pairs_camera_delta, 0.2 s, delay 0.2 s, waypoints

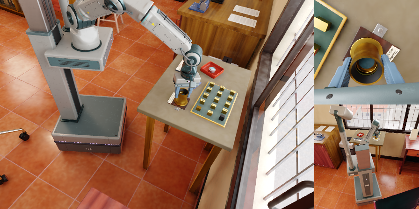R 122 -47 968, -9 67 74, -98 5 -18, 50. Base. Camera 1516, 9 -67 -73

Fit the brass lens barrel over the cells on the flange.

position x=+0 y=+1 z=+1 rotation rx=-1.8 ry=+11.2 rz=+12.2 grip=-10 | base forward=+0 left=+0 turn_left=+0.0
